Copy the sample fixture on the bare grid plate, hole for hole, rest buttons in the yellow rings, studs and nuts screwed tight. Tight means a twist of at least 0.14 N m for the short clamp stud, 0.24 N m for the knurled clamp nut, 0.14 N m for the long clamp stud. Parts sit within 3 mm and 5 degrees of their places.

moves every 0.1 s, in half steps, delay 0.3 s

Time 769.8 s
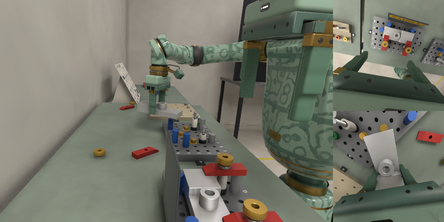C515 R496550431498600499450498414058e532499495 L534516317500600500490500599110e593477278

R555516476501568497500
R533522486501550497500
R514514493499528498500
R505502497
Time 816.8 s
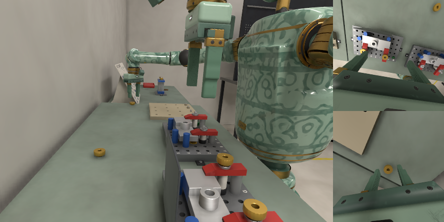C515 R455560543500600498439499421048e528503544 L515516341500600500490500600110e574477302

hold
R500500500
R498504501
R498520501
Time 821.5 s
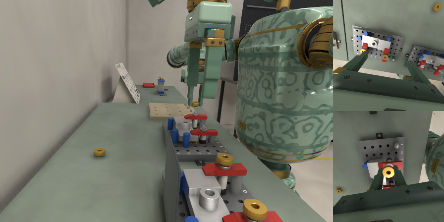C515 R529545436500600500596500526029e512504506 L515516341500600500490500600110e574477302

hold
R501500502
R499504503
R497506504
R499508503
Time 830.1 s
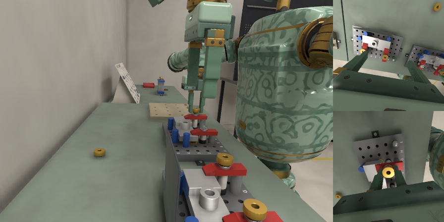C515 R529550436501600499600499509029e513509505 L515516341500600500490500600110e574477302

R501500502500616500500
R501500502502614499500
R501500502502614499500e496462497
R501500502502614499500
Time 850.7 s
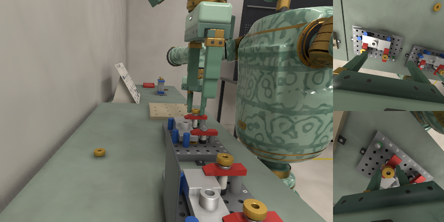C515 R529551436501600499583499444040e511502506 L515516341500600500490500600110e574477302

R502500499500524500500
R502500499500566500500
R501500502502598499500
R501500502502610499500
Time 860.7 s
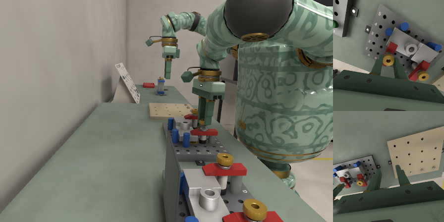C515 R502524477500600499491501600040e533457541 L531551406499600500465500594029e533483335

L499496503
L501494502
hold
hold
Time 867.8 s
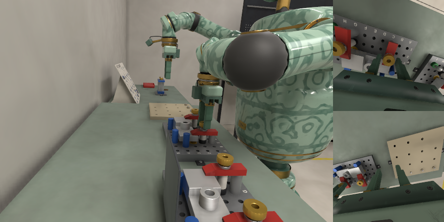C515 R502524477500600499491501600040e533457541 L531553406499600500527500404040e534501334

L500498500500384500500e496472502
L503498501500384500500
L503500501500386500500
L500498500500386500500
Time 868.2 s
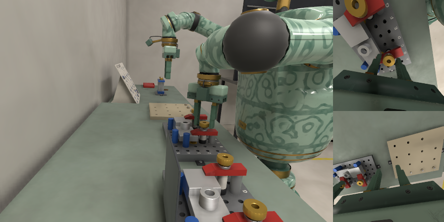C515 R502524477500600499491501600040e533457541 L531553406499600499589500455040e533494334

L500498500500386500500e498474505
L502498499500386500500
L502500499500384500500
L500500500500386500500
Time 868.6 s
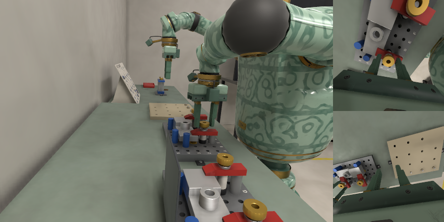C515 R502524477500600499491501600040e533457541 L531553406499600500593501536040e533488334

L501500502500386500500
L502498499500384500500e501474502
L502498499500392500500
L502500499500432500500
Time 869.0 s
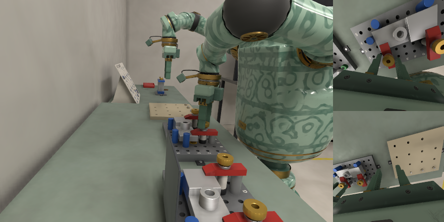C515 R502524477500600499491501600040e533457541 L531553406499600500536501593040e532482336

L500500500500476500500
hold
hold
L503498501500500500460
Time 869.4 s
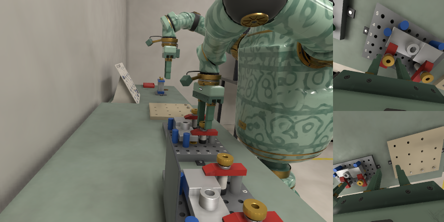C515 R502524477500600499491501600040e533457541 L531553406499600499467500594040e532477337

hold
hold
hold
L500498500500508500500
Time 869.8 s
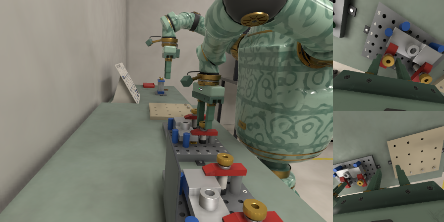C515 R502524477500600499491501600040e533457541 L531553406499600500465500594032e532476337

L500498500500546500500
L501500502502588499500
L501500502502610499500
L501498502500616500500e500534491
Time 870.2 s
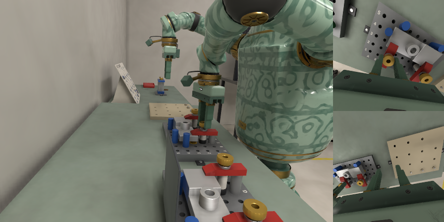C515 R502524477500600499491501600040e533457541 L531553406499600499467500594029e532477337

L501498502502616499500
L501498502502614499500
L501498502502614499500
L501498502502614499500
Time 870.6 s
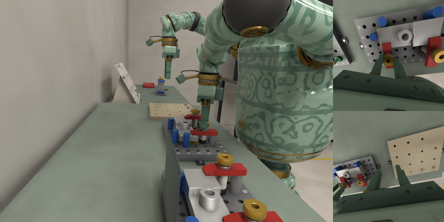C515 R502524477500600499491501600040e533457541 L531553406499600499537501593029e532482336

L501498502502616499500
L501498502502614499500e505536496
L501498502502614499500
L501498502502614499500
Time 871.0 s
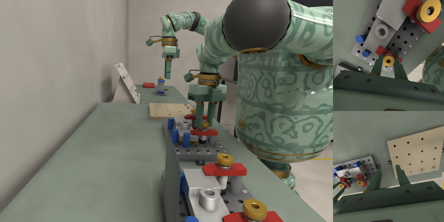C515 R502524477500600499491501600040e533457541 L531554406499600499594501535029e533488334

L501498502500614500500
L501498502500616500500e504536498
L501498502502616499500
L501498502500614500500
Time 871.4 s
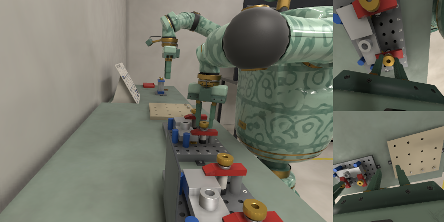C515 R502524477500600499491501600040e533457541 L532554406499600500589501454029e534495334

L501498502500614500500
L501498502500614500500
L501498502500614500500e506538504
L501498502500616500500
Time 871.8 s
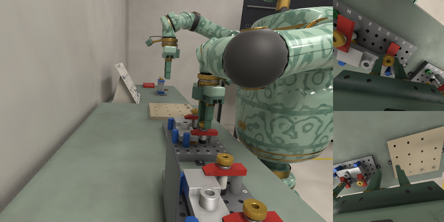C515 R502524477500600499491501600040e533457541 L532554406499600499526500403029e534502334

L501498502500614500500
L501498502500614500500
L501498502500616500500e511538508
L501498502500616500500
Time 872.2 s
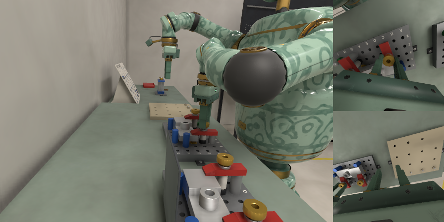C515 R502524477500600499491501600040e533457541 L532554406499600499446499416029e536509334

L501498502500614500500
L501498502500614500500
L499498503500616500500e510540513
L499498503500608500511
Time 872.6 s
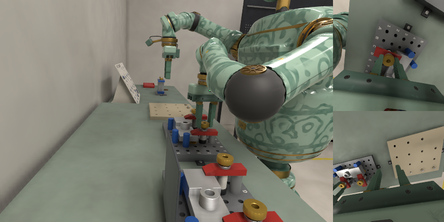C515 R502524477500600499491501600040e533457541 L532554405499600499401499483029e538516336

L499498503500570500500
L501498502
hold
L502500499502492499500
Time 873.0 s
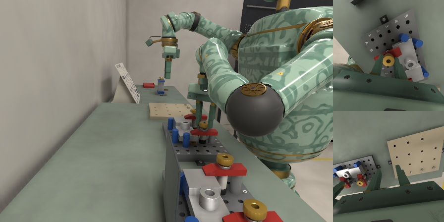C515 R502524477500600499491501600040e533457541 L532554406499600499420500561034e540523338

L502500499502454499500
L502500499500412500500
L500498500498388501500e489466490
L500498500500386500500
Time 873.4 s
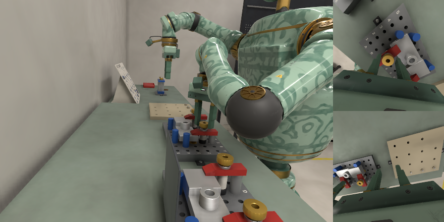C515 R502524477500600499491501600040e533457541 L532554406499600500427500568040e540524339

L502498499500384500500
L502498499500384500500
L501498502500386500500e490470494
L501500502500386500500
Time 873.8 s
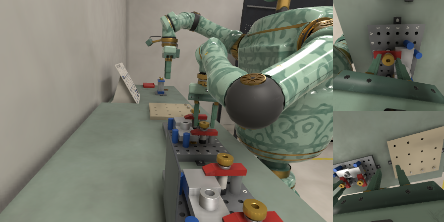C515 R502524477500600499491501600040e533457541 L531554406499600499400499503040e538518337

L502500499500386500500
L502498499500384500500
L502498499500384500500e496468495
L500498500500386500500
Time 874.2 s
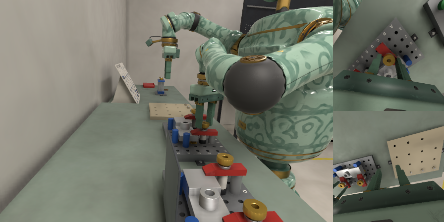C515 R502524477500600499491501600040e533457541 L532554406500600499430499428040e536510335

L500498500500386500500
L502500499500386500500
L502500499500384500500e496472500
L503498501500384500500
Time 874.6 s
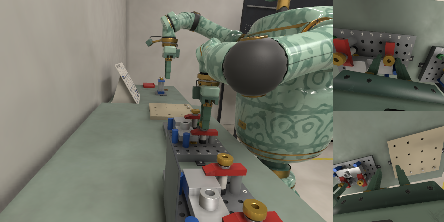C515 R502524477500600499491501600040e533457541 L532554406499600500507500400040e535503334

L501498502500386500500
L500498500500388500500
L500500500499384498500e496474502
L502498499499386498500
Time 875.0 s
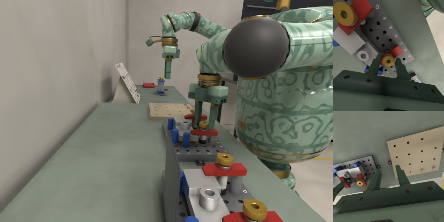C515 R502524477500600499491501600040e533457541 L532554406499600500579501438040e534496334

L502498499500386500500
L502498499500386500500
L501500502500386500500e498474505
L500500500500384500500
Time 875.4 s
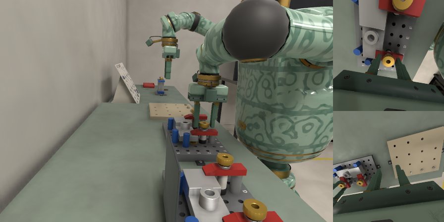C515 R502524477500600499491501600040e533457541 L532554406500600500599501516040e533490334

L502500499500386500500
L502498499500384500500
L501498502500384500500e498474510
L501498502500394500500
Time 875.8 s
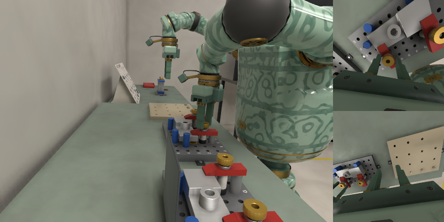C515 R502524477500600499491501600040e533457541 L531554406499600500555501584040e532484335

L502500499500432500500
hold
hold
hold
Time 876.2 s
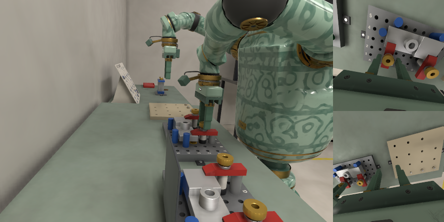C515 R502524477500600499491501600040e533457541 L532554406499600500476500597040e532478337

L500498500500500500460
hold
hold
hold
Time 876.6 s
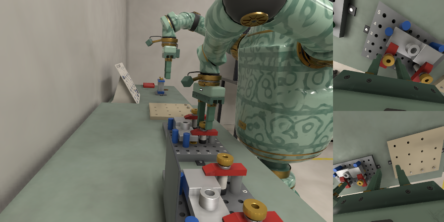C515 R502524477500600499491501600040e533457541 L532554406499600500465500594040e532477337

L500498500500526500500
L501500502500570500500
L501500502500602500500
L501498502502612499500
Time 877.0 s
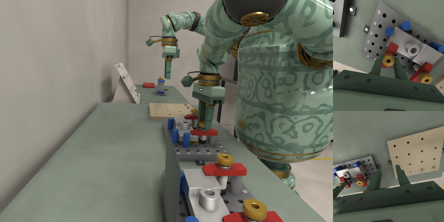C515 R502524477500600499491501600040e533457541 L532554406499600500466500594031e532477337

L501498502502616499500e502536490
L501498502500616500500
L501498502500616500500
L501498502502616499500
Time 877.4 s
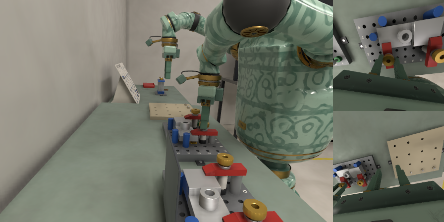C515 R502524477500600499491501600040e533457541 L532554406499600500537500593031e532481336

L501498502502614499500
L501498502503616501500e506534493
L501500502501616502500
L501500502500614500500
